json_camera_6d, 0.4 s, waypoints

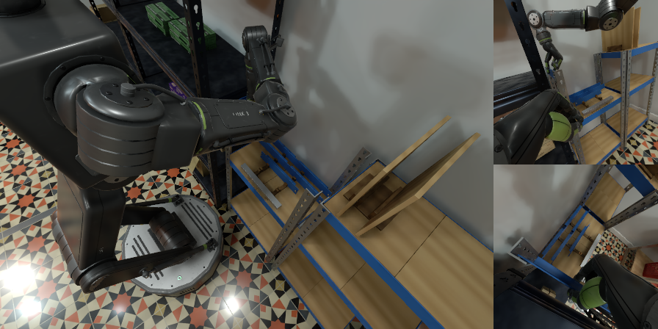R 23 -252 834, -33 15 93, 48 88 3, 0, tips 16 36 124, 17 54 126, 7 45 62, -10 43 56, -22 42 51. L -252 -90 776, 42 76 50, -88 47 4, 0, tips 14 -42 123, 22 -51 126, 4 -49 125, -12 -51 122, -28 -53 110. Base. Camera 828, 5 -56 -83
{"right": {"position": [0.023, -0.252, 0.834], "rotation": [0.812, -0.461, 0.357, 0.482, 0.875, 0.033], "gripper": 0.000, "thumb": [0.016, 0.036, 0.124], "index": [0.017, 0.054, 0.126], "middle": [0.007, 0.045, 0.062], "ring": [-0.010, 0.043, 0.056], "little": [-0.022, 0.042, 0.051]}, "left": {"position": [-0.252, -0.090, 0.776], "rotation": [0.208, 0.455, -0.866, -0.881, 0.471, 0.035], "gripper": 0.000, "thumb": [0.014, -0.042, 0.123], "index": [0.022, -0.051, 0.126], "middle": [0.004, -0.049, 0.125], "ring": [-0.012, -0.051, 0.122], "little": [-0.028, -0.053, 0.110]}, "base": [0.000, 0.000, 0.000]}

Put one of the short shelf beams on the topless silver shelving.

{"right": {"position": [0.023, -0.251, 0.834], "rotation": [0.812, -0.460, 0.358, 0.482, 0.876, 0.033], "gripper": 0.003, "thumb": [0.016, 0.032, 0.124], "index": [0.017, 0.057, 0.125], "middle": [0.007, 0.045, 0.062], "ring": [-0.011, 0.042, 0.056], "little": [-0.021, 0.041, 0.051]}, "left": {"position": [-0.252, -0.090, 0.776], "rotation": [0.208, 0.456, -0.866, -0.881, 0.471, 0.036], "gripper": 0.000, "thumb": [0.014, -0.044, 0.122], "index": [0.022, -0.049, 0.125], "middle": [0.004, -0.049, 0.125], "ring": [-0.012, -0.051, 0.122], "little": [-0.028, -0.053, 0.110]}, "base": [0.000, 0.000, 0.000]}
